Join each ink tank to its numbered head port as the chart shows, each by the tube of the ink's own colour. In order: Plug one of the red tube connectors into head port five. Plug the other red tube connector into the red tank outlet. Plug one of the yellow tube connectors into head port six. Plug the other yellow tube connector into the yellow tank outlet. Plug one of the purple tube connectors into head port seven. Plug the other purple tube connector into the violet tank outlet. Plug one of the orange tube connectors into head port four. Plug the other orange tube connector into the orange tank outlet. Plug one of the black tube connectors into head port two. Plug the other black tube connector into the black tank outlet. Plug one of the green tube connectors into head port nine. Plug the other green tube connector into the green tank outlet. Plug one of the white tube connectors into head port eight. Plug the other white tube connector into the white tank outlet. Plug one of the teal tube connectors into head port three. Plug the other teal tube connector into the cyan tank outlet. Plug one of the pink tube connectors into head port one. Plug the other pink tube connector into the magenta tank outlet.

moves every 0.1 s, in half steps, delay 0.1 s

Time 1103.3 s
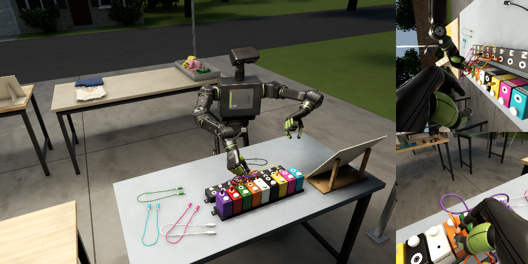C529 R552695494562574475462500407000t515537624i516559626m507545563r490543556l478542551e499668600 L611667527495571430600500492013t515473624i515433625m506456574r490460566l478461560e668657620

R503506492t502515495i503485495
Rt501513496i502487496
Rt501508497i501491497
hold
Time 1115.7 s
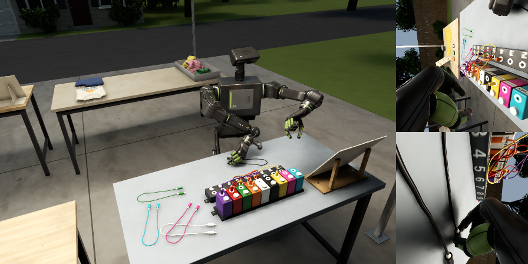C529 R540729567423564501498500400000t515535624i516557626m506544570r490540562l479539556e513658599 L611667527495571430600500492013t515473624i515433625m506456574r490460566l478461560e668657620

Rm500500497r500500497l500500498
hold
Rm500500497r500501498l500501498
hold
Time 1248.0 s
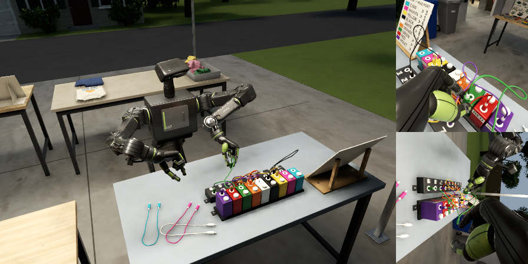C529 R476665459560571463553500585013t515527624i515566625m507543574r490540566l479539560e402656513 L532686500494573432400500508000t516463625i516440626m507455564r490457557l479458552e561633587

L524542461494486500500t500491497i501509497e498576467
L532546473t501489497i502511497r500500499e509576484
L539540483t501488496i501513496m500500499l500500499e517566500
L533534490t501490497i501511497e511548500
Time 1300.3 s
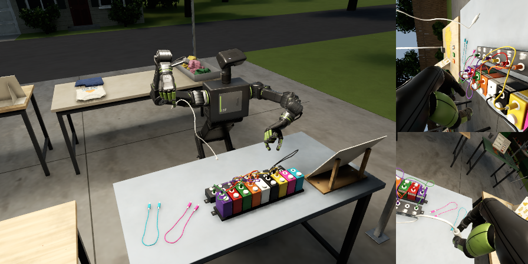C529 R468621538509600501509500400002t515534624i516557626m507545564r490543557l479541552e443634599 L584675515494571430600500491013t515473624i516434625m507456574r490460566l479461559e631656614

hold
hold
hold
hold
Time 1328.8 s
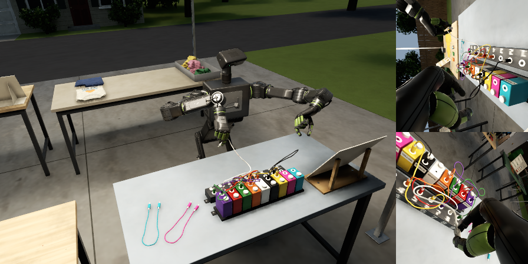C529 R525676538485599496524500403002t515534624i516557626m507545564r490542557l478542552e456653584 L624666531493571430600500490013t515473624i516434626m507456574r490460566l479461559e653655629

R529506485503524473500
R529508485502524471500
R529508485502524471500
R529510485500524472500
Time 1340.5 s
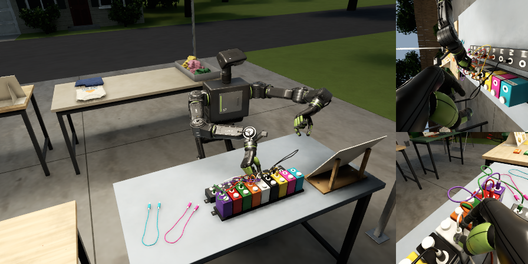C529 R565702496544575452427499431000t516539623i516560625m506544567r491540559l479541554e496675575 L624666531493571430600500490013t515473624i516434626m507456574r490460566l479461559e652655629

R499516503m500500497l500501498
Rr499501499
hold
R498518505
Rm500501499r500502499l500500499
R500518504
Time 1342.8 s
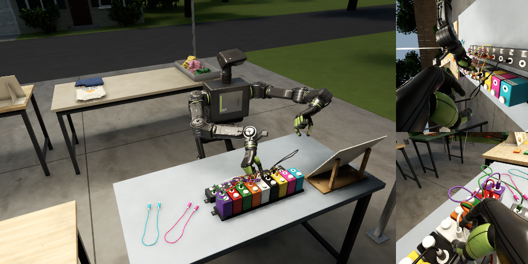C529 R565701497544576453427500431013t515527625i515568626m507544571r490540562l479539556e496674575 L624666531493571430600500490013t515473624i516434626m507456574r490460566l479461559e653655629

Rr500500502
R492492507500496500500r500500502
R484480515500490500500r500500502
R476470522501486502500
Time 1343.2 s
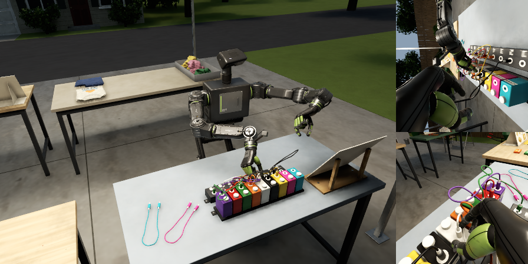C529 R565701497545576453428500430013t515527625i515566625m507543574r490540564l479539559e495674575 L624666531493571430600500490013t515473624i516434626m507456574r490460566l479461559e653655629

R472466528503480503500
R475466531507476508500
R480468531512474515500e467474502
R479470534513472518500e468466501
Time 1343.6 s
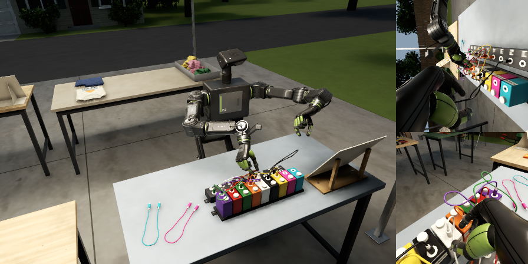C529 R560694503548579462439499421013t515527625i515566625m507543574r490540566l479539559e485672575 L624666531493571430599500490013t515473624i516434626m507456574r490460566l479461559e653655629

R468470534512474519500
R446480527511482517500
R421486513508496510500
R402502501504510505500
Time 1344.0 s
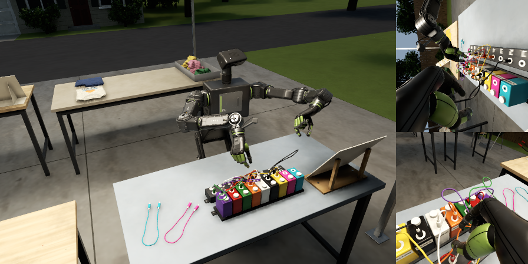C529 R552689510542588477454499411013t515527625i515566625m507543574r490540566l479539559e476666576 L624666531493571430600500490013t515473624i516434626m507456574r490460566l479461559e653655629

R399512493500520500500
R398514491499524498500e438508523
R400514491499524498500e445504523
R401512488497522499500e449502524
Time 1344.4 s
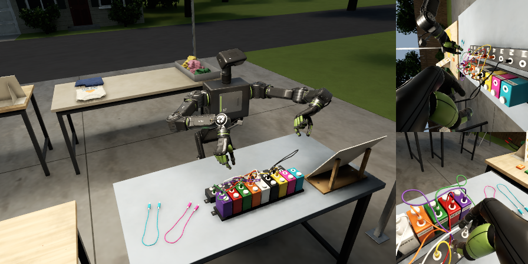C529 R530691509538589474443500418013t515527625i515566625m507543574r490540566l479539559e462667580 L623666531493571430599500490013t515473624i516434626m507456574r490460566l479461559e653655629

R400516489497524499500
R400512491497524497500
R402512490497524497500
R401512488497524499500
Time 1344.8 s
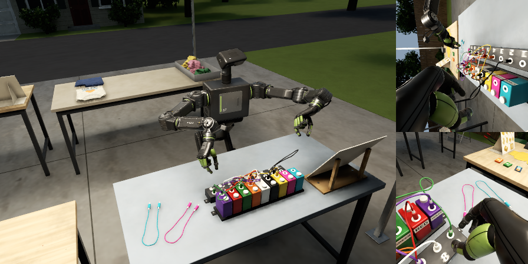C529 R509695506534587465430500429013t515527625i515566625m507543574r490540566l479539559e450669587 L624666531493571430600500490013t515473624i516434626m507456574r490460566l479461559e653655629

R401514488497524499500
R402514490497524499500e467496525
R402514490497524499500
R402512490497524499500
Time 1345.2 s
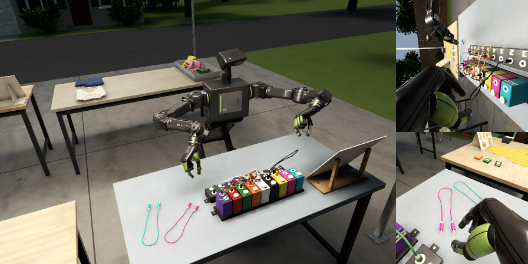C529 R487698503529586458418500443013t515527625i515566625m507543574r490540566l479539559e441670593 L623666531493571430600500490013t515473624i516434626m507456574r490460566l479461559e653655629

R402512490497522499500
R402512490496522500500
R404512489496524500500
R404514489497524499500
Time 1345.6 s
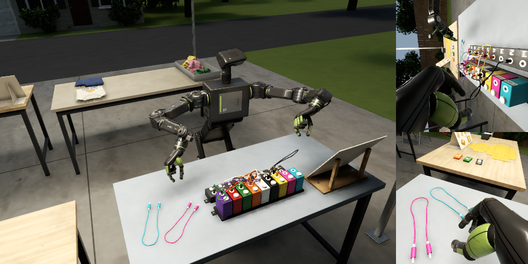C529 R464701500522585452409500458013t515527625i515566625m507543574r490540566l479539559e436670598 L623666531493571430600500490013t515473624i516434625m507456574r490460566l479461559e653655629

R404512489496524500500
R404512489496524500500e494496507
R404512489496524500500
R414520492496522500500
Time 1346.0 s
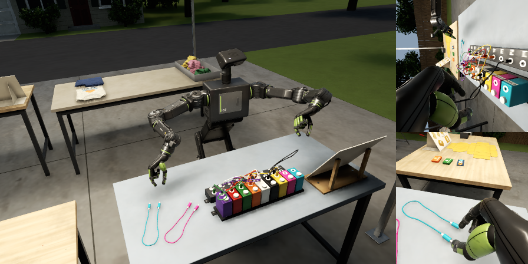C529 R443705497514583447403500475013t515527625i515566625m507543574r490540566l479539559e433671601 L623666531493571430600500490013t515473624i516434626m507456574r490460566l479461559e653655629

R438540495498516501500
R465548498498510501500
R487550500
R499536503
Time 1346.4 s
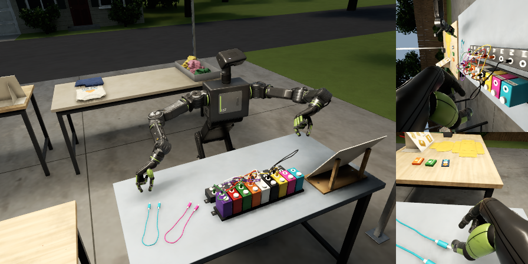C529 R428713495507582444401500487013t515527625i515566625m507543574r490540566l479539559e434673600 L623666531493571430600500490013t515473624i516434625m507456574r490460566l479461559e653655629

R501516504
hold
R503496503
hold
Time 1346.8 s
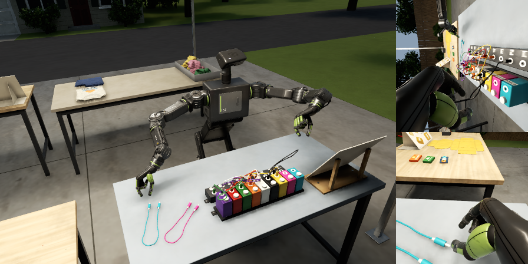C529 R428719495507582443401500487013t515527625i515566625m507543574r490540566l479539559e434675600 L623666531493571430600500490013t515473624i516434626m507456574r490460566l479461559e653655629

hold
hold
R503494503
R505494502
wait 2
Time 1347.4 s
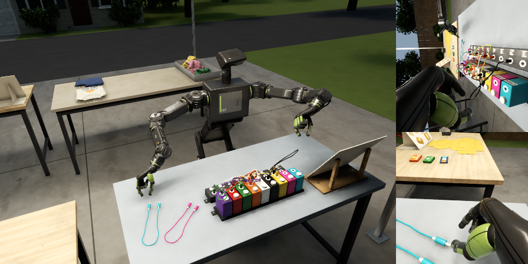C529 R428718495507582444401500487013t515527625i515566625m507543574r490540566l479539559e434675600 L623666531493571430600500490013t515473624i516434626m507456574r490460566l479461559e653655629

hold
R508506488500502500500
R514514475498504501500
R519520465498506501500
R517522466498506501500
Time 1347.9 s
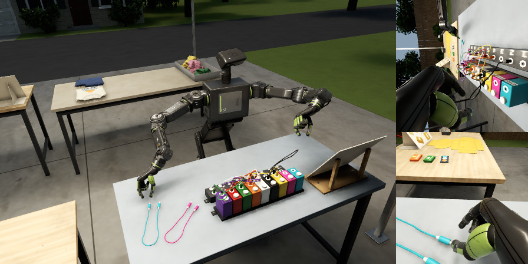C529 R430720492506582443401500489013t515527625i515566625m507543574r490540566l479539559e437676597 L623666531493571430600500490013t515473624i516434626m507456574r490460566l479461559e653655629

R515522473498504501500
R510522486498504501500
R505520496
R503518501
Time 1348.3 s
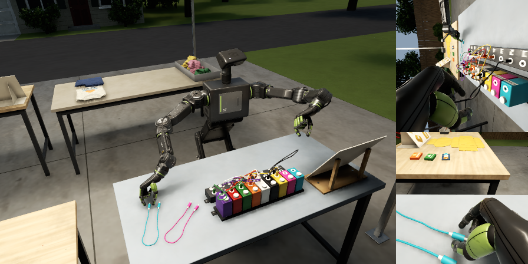C529 R432726485504582442400500492013t515527625i515566625m507543574r490540566l479539559e446679591 L623666531493571430599500490013t515473624i516434626m507456574r490460566l479461559e653655629

hold
hold
R501502502
hold
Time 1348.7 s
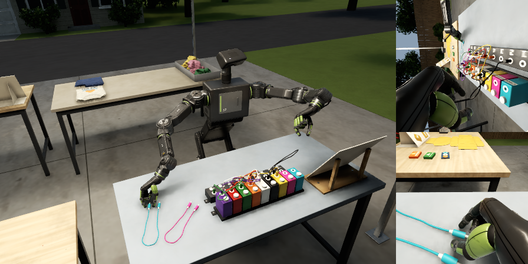C529 R432728485504581442400500493012t516527625i515566625m507543574r490540566l479539559e447680591 L623666531493571430600500490013t515473624i516434626m507456574r490460566l479461559e653655629

hold
R501498502t498500499
R501496502
Rt497500499
hold
Rt499502500i500497500
Rt500508499i501491498m500500498r500500498l500501498
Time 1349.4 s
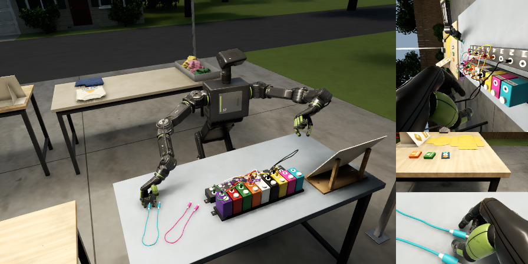C529 R432728485504581442400500493012t515527624i515566625m507543574r490540566l479539559e447680591 L623666531493571430599500490013t515473624i516434626m507456574r490460566l479461559e653655629

R501496502t501514497i502486496m500500497r500500497l501500497
Rt500497501i499503501m500501501r500500501l500500501
Rt500495502i499506502
Rt501500500i500499500m499500502r500500501l500500501
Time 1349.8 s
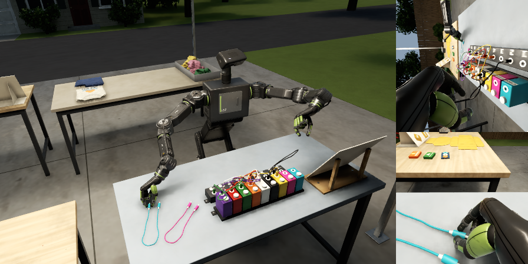C529 R432728485504581442400499493001t515534623i516559624m507543572r490540564l479539557e447680591 L623666531493571430600500490013t515473624i516434626m507456574r490460566l479461559e653655629

Rt501510497i502489497m500500497r500500497l500500498
Rt501516495i502484495l501500497
Rt501512496i502489496m500500497r500500497
Rt500508498i501493498m500500497r500500497l501501497
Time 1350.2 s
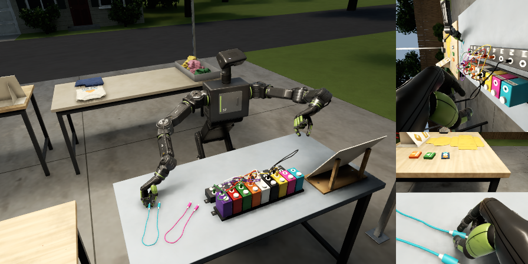C529 R432728485504581442400499493000t516536623i516557624m507544571r490540563l479539557e447680591 L623666531493571430600500490013t515473624i516434625m507456574r490460566l479461559e653655629

Rt500508498i501492498m500500497
Rt500509497i501492497m500500497r500500497l500500498
Rt501510497i502490496m500500497r500500497l500500498
hold
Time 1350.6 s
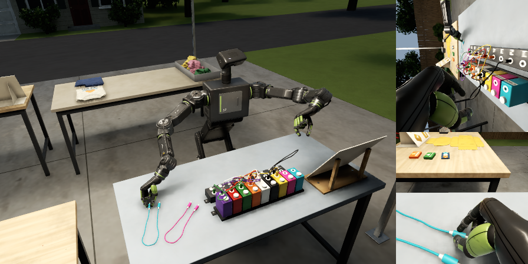C529 R432728485504581442400499493000t516536623i516557624m507544568r491540560l479540554e447680591 L623666531493571430600500490013t515473624i516434626m507456574r490460566l479461559e653655629

Rt501511497i502490497m500500497r499501498l500501498
Rt501512496m500500497
Ri501489496m500501498l500501499
Rt501512496i501488495m500501498r500501499l500501499
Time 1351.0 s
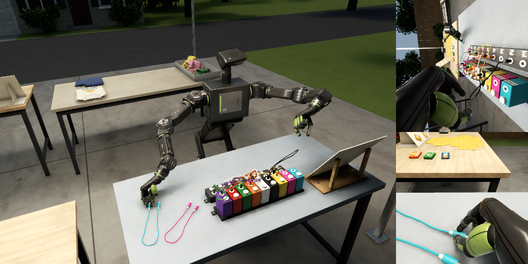C529 R432728485504581442400499493000t516537623i517556624m507544564r490541557l479540552e447680591 L623666531493571430600500490013t515473624i516434626m507456574r490460566l479461559e653655629

hold
R501492508
R500480517r500502499
R494474534500494500500e458482531
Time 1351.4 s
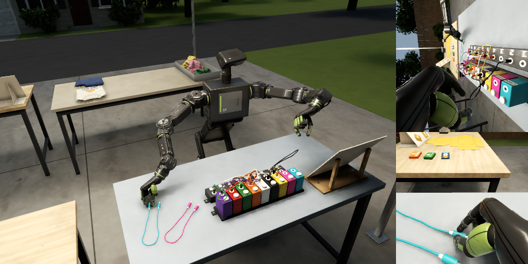C529 R432727485504581442400499493000t516536623i516556624m507545562r490542556l478541551e446680591 L623666531493571430600500490013t515473624i516434626m507456574r490460566l479461559e653655629

R486480554500482500500t500506498i501495498m500500501e432478558
R478484572500472500500t500507498i501493498e418472576
R478486583501468497500t499498502i499504503m499499512r500497510l501498509
R479486581501464497500i499503503
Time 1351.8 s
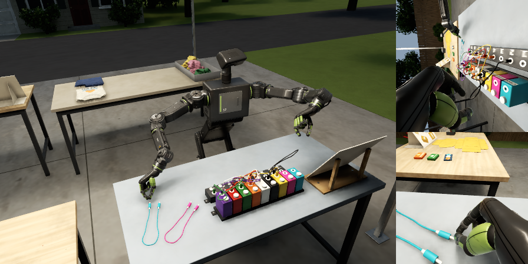C529 R430724496510581443402499481000t516541622i517552623m507545563r490543556l478541551e433675602 L623666531493571430599500490013t515473624i516434626m507456574r490460566l479461559e653655629

R482488571500462500500t499500502i500500502
R489492556502462499500t500502501i501496500
R494494534502470499500t500504500r500500501
Rt501506498i501493498l500500499
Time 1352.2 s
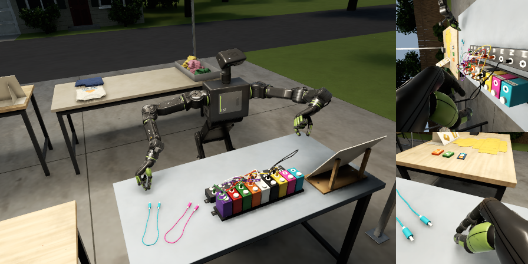C529 R427722511525582448410499456000t515540625i517554626m506544574r490540566l479539560e420669620 L623666531493571430600500490013t515473624i516434626m507456574r490460566l479461559e653655629

Rt501509497i501490497m501500497r500500497l500500497
Rt500504498i500494498
R503494503503502501500t500503499i500495499r500500498
R508486503508508505500t500498500i500503500m500499500r500500501l500500501
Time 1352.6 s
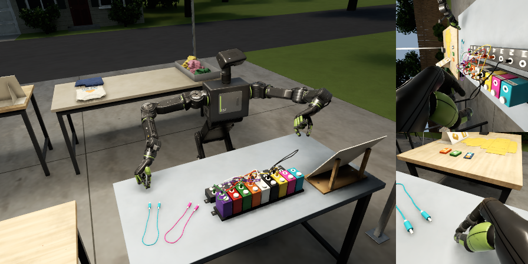C529 R426722512528582450413499450000t515541624i517551626m507544572r490540564l479539557e419668622 L623666531493571430600500490013t515473624i516434626m507456574r490460566l479461559e652655629

R512480504515516507500t500491500i498515502m499500502r500500502l500500502
R516476503521520509500t500487500i498515500m499500503r500500502
R520474501524522512500t500490500m500500502r500500502
R520472503526524512500l500500501
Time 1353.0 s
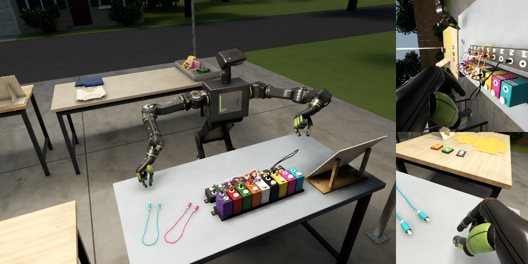C529 R428719513520588457409500459005t515532625i515562627m506544573r490540565l479539559e421669618 L623666531493571430600500490013t515473624i516434626m507456574r490460566l479461559e653655629

R519472504525524510500
R516472503527524509500
R516474503526522507500
R518474502526522507500
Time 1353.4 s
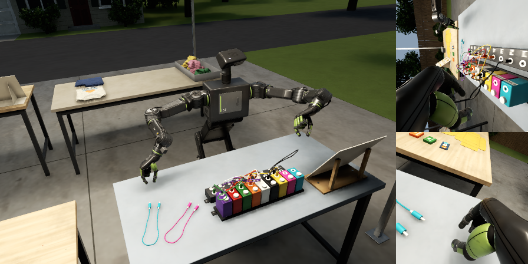C529 R431714514507596473403500476012t515528624i515566626m506544574r490540566l478539560e429670606 L623666531493571430600500490013t515473624i516434626m507456574r490460566l479461559e653655629

R518474502526522505500
R516478503523520504500
R510482505516514503500
R506490504509506501500
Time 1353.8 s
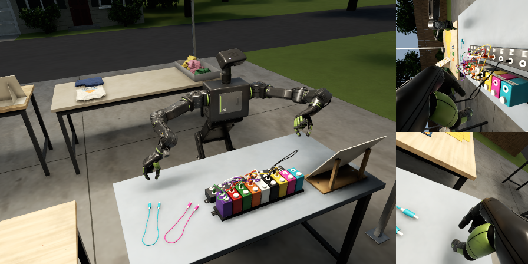C529 R435710515501600491400500492012t515528625i515566626m506544574r490540566l478539560e439670595 L623666531493571430600500490013t515473624i516434626m507456574r490460566l479461559e653655629

R501496504503502501500
hold
hold
B502498501
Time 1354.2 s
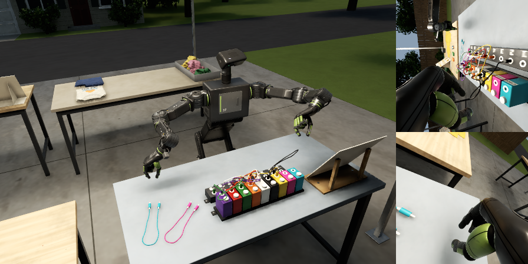C529 R435709515500600495400500495012t515528625i515566626m506544574r490540566l478539560e441669593 L623666531493571430600500490013t515473624i516434626m507456574r490460566l479461559e653655629

B509490504
B519478509
B526469513
B528468513
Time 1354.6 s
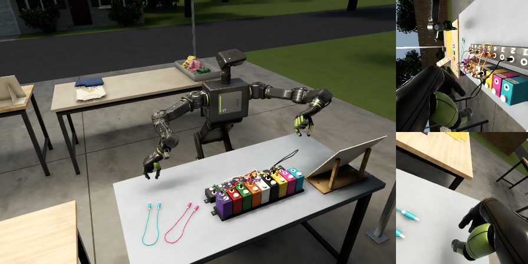C529 R435707510500600494400499493012t515528624i515566626m506544574r490540566l478539560e439669586 L624666529494570429600501491013t515473624i516434625m507456574r490460566l479461559e650655625

B522474510
B512486506
R508482516
hold
